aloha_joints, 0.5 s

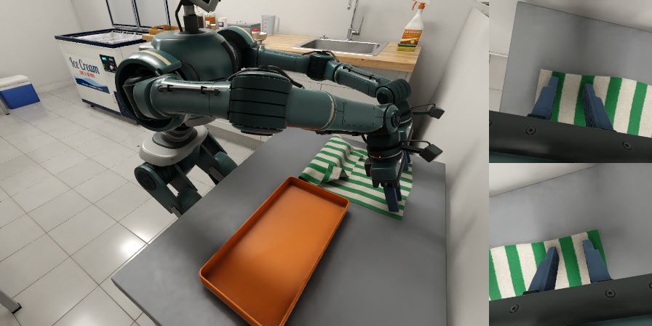R joints 102 19 -116 77 -99 63 -105, 620 -117 16, 42 -9 -90, -21 -98 0, 34. L joints 83 15 -84 63 67 -70 37, 658 67 16, 42 -9 -90, -22 -98 0, 34. Torso joints 265. Base. Camera 457 -630 431, -33 74 -59, 92 39 -2
[1.445, 0.267, -1.468, 1.092, 1.169, -1.215, 0.644, 0.31, 1.780, 0.329, -2.031, 1.339, -1.726, 1.093, -1.837, 0.31, 0.265, 0.000, 0.000, 0.000]

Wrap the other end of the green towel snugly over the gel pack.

[1.442, 0.245, -1.471, 1.074, 1.168, -1.223, 0.647, 0.14, 1.768, 0.307, -2.030, 1.316, -1.721, 1.095, -1.841, 0.18, 0.265, 0.000, 0.000, 0.000]
